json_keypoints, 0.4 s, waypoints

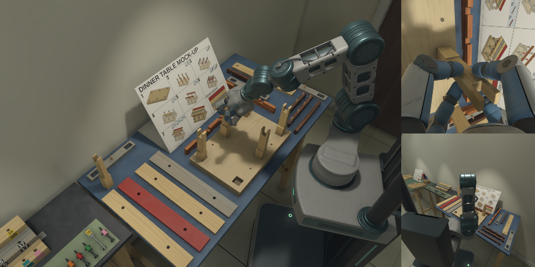R 458 -135 982, 43 -22 -88, 26 -90 35, 25, tips 0 -22 156, 21 0 156, 0 23 157, -22 0 157. Base. Camera 342 727 1881, 16 -63 -76, -97 -24 0
{"arm": {"points": [406.3, -109.4, 1087.2, 451.7, -115.0, 974.0, 463.5, -155.9, 989.8], "thumb": [0.0, -21.9, 156.0], "index": [21.1, 0.0, 156.1], "middle": [0.0, 22.5, 156.6], "ring": [-21.5, 0.0, 156.6]}, "base": [0.0, 0.0, 0.000]}

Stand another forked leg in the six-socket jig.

{"arm": {"points": [406.4, -109.9, 1077.4, 453.6, -121.6, 966.6, 461.6, -149.3, 977.2], "thumb": [0.0, -7.0, 148.3], "index": [-1.9, -1.0, 143.1], "middle": [-1.0, -1.5, 142.6], "ring": [3.5, -1.0, 141.6]}, "base": [0.3, 0.0, 0.001]}
